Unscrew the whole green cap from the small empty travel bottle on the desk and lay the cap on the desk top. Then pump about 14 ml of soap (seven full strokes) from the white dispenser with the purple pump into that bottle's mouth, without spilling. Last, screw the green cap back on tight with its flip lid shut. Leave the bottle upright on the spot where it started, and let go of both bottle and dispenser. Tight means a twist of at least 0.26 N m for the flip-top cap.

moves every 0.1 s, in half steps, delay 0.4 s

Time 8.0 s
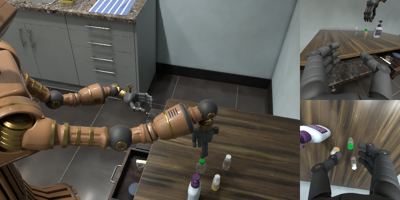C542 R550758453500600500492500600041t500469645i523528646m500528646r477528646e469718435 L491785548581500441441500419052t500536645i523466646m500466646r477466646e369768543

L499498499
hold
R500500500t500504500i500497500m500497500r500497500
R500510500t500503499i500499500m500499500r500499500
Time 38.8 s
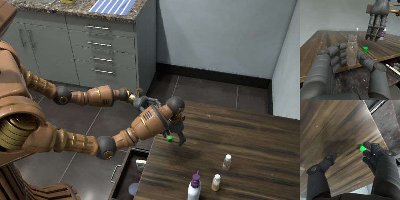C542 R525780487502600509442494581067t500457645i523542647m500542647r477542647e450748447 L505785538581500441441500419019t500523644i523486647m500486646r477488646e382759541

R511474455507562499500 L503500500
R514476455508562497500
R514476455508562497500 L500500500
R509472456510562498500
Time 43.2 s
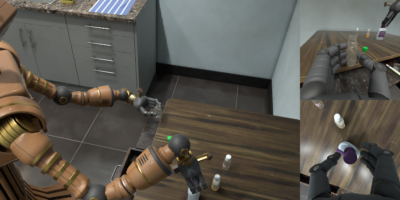C542 R541764418532595502524494403050t500467644i523535647m500534646r477534646e450743388 L505785538581500441441500419019t500523644i523486646m500486646r477488647e382759541

Rt500509501i500488500m500488500r500488500
Rt500504500i500498500m500498500r500498500
Rt500515495i500494498m500494498r500494498
R499498499t500525489i500489496m500487495r500490496
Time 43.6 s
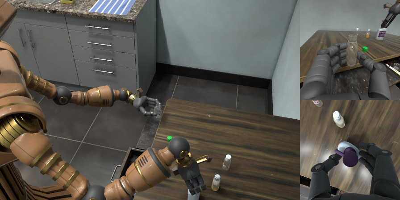C542 R541766418532595502524494403043t500471644i523531647m500531647r477531647e449744387 L505785538581500441441500419019t500523644i523486646m500486646r477488647e382759541

Rt500527487i500486495m500483494r500487495
Rt500524489i500488497m500476493r500488497
Rt500522490i500490497m500471491
hold
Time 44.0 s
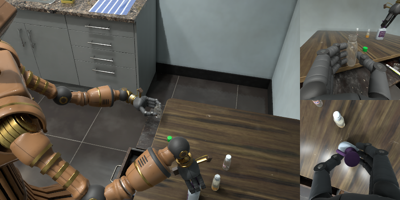C542 R541766419532595502524494403030t500479644i523522646m500526647r477521646e449744387 L505785538581500441441500419019t500523644i523486646m500486646r477488647e382759541

R500498500r500491497 L500500500
R501494499r500493497
R501484499i500493498
R500476500t500522491i500494498m500473491r500494498
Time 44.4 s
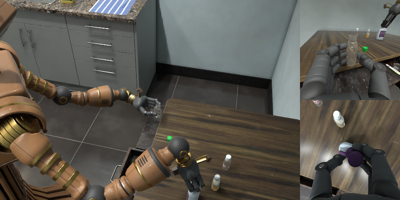C542 R541766419532595502524494403028t500483642i523514644m500528647r477514644e449744387 L504785538581500441441500419019t500523644i523486646m500486646r477488647e382759541

R497474500t500521491 L499498499
R497478500t500520491m500474491r500495498
R499486501t500519492i500495498m500474492r500496498 L499498501
Rt500518493i500496499m500475493r500497499 L499498501
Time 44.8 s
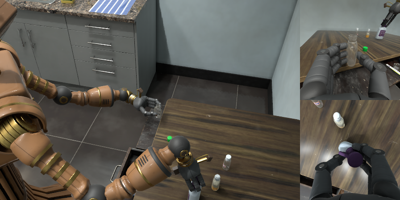C542 R541764418532595502524494403028t500482643i523514644m500528647r477514644e449744387 L505785538581500441441500419019t500523644i523486646m500486646r477488647e382759542

Rt500517493m500476492
Rt500516493i500497499m500476492
Rt500515494m500477493r500498499
R499498510t500514495i500497499m500478493r500499500 L504496501503500500500
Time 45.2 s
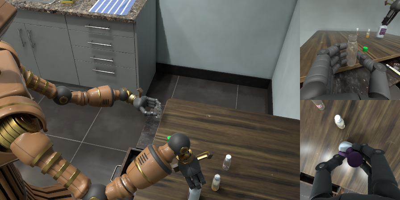C542 R541761418532595502524494403028t500482643i523514644m500528647r477514644e450742387 L505785539581500441441500419019t500523644i523486646m500486646r477488647e382759541

R497498525501498501500i500498499 L511490506513502501500
R496498547503498503500t500513495 L521482513523504503500
R495498571503496503500m500479493 L531474522534506505500
R492496591503494503500t500512496i500499500m500479494r500500499 L540468534544506507500
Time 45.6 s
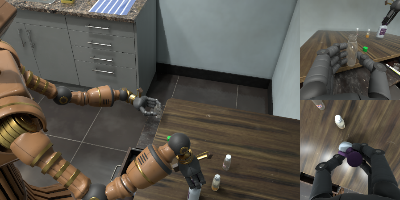C542 R541761419532595502524494403028t500482644i523514645m500528647r477514644e450742388 L505785538581500441441500419019t500523644i523486646m500486646r477488647e382759541

R490494605503494506500t500511496m500480494r500501500 L543460545550506507500
R488492612503494506500 L540454551552504507500
R487492613503492503500t500513495i500497499m500479494r500499500 L534452553550502507500
R487492613504492501500 L527458546540500505500
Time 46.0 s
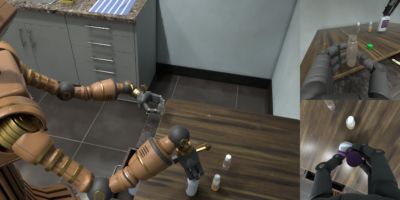C542 R540761431530595505527496404029t500481644i523515644m500527647r477514644e452745396 L511781542579515440438515423019t500523644i523486646m500486646r477488647e387754544

R487490610504492499500t500512496i500498500r500498500 L517468534527498504500
R488488609503492497500i500499500m500480494r500499500 L510480521517498503500
R488488609501492496500t500511497
R487488608503492494500t500508498i500501500m500486497r500502501
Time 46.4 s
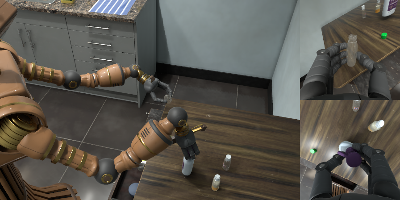C542 R538761456527596509532500405029t500481644i523514645m500527647r477514644e454748418 L519772553576540448435539435019t500523644i523486646m500486646r477488647e396741550

R484488608503492494500t500507498i500502500m500488497
R480492606500492494500t500506498i500503501r500503501
R476496605500490494500m500489497
R470504605497488494500t500505498i500501500m500486496
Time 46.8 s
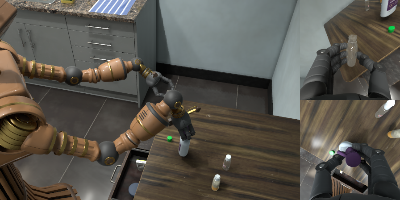C542 R535759481528595512538501408029t500480645i523514645m500527647r477513644e453747439 L521769557575546453435545439019t500523644i523486646m500486646r477488647e398735552

R466510604494488497500t500506498i500499500
R464516591494490500500t500507498m500485496
R467518571496492499500t500510496i500498499m500485496r500498499
R475520546497494497500t500511496i500498499
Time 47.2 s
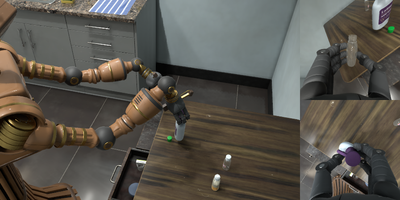C542 R531758504530594514545499410030t500479645i523517646m500527648r477516645e448744456 L521769557575546453435545439019t500523644i523486646m500486646r477488647e398736551

R483520523499496499500
R493518510m500484496
R499512501t500512496i500498499m500483495r500499500 L500498497
R499506499500500500500
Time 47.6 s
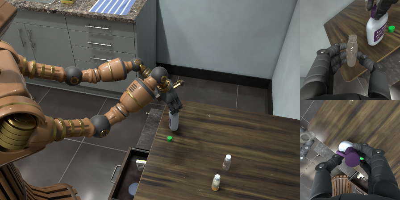C542 R524762523530595512551495414029t500479645i523515645m500526647r477515645e442741470 L521769558575546453435545439019t500523644i523486646m500486646r477488647e398736552

Ri500498500
Ri500499500
hold
Rt500510497m500485496
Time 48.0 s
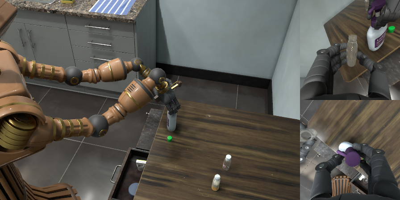C542 R523766525530594512552494415029t500479645i523515645m500526647r477514644e439742472 L521769557575546453435545439019t500523644i523486646m500486646r477488647e398736552

Rt500505499m500493498
Rt500501500i500499500m500499500
Rt500499500i500502500m500501500r500502500
Rt500497500i500503500m500502500r500503500
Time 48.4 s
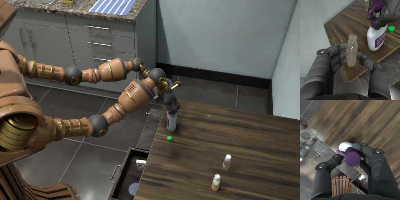C542 R522766525530594512552494415029t500480645i523514645m500526647r477514645e439742472 L521769557575546453435545439019t500523644i523486646m500486646r477488647e398736552

Rt500496499i500505500m500504499r500505500
Rt500491500i500511501m500507500r500510501
R499500499t500484500i500520502m500514500r500519502
Rt500483500i500520501m500513499r500521501 Lt500471487i500517493
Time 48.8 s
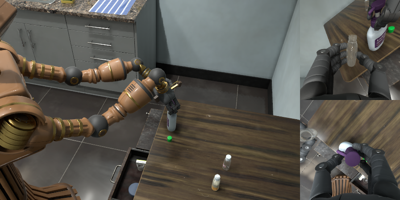C542 R522766525530594512552494415033t500478645i523515645m500528648r477515645e439742472 L521769557575546453435545439019t500523644i523486646m500486646r477488647e398736552

R499498499m500507499r500515501
Ri500507500m500501499r500508500
R500490500r500504500 L500500500
R503472500i500502500r500502500 L503500500
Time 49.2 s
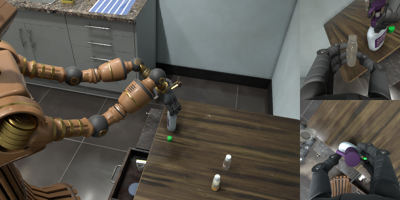C542 R522767525530595512552494415053t500467645i523530647m500538648r477529646e439742472 L521769557575546453435545439019t500523644i523486646m500486646r477488647e398736552

R501450499
R499432499
R497432500 L499498499
R499442501 L497500500
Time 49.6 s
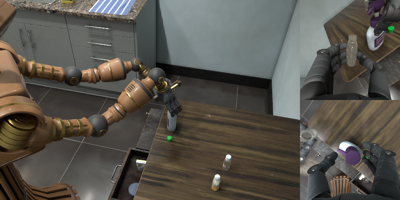C542 R522765525530595512552494415066t500458645i523540647m500541646r477540646e439742472 L521769557575546453435545439019t500523644i523486646m500486646r477488647e398736552

R499464501
R500484500
R500496500 L500498500
hold
